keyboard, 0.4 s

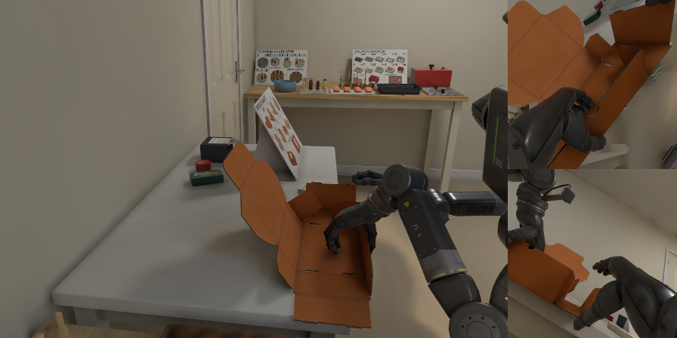R 300 470 1016, -94 33 -8, -33 -95 -3, 96, tips 15 -12 123, 21 106 124, 4 107 126, -12 107 122, -28 105 102. L 227 513 831, 1 100 -1, 87 -1 -49, 61, tips 15 -8 124, 21 -84 125, 4 -85 125, -13 -77 121, -28 -79 109. Base. Camera 1330, 0 35 94, 100 1 0

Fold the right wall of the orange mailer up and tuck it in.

R> a38 f7 w7 L> x3
